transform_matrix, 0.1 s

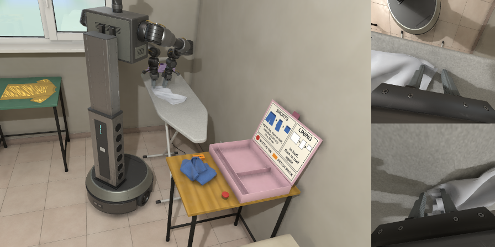R 490 -103 95, -17 17 -97, -71 -71 0, 37. L 438 -29 93, 1 -1 -100, 71 70 -1, 42. Base. Camera -1338 -1155 1049, 78 35 -53, 46 -88 9
right matrix: 0.687 -0.707 -0.171 0.490 -0.687 -0.707 0.165 -0.103 -0.238 0.004 -0.971 0.095; gripper: 0.037
left matrix: -0.705 0.710 0.006 0.438 0.709 0.705 -0.015 -0.029 -0.015 -0.006 -1.000 0.093; gripper: 0.042
base: 0.000 0.000 0.000

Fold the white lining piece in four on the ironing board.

right matrix: 0.686 -0.708 -0.170 0.491 -0.687 -0.707 0.169 -0.103 -0.239 0.001 -0.971 0.093; gripper: 0.001
left matrix: -0.704 0.710 0.011 0.438 0.710 0.705 -0.008 -0.028 -0.014 0.002 -1.000 0.090; gripper: 0.002
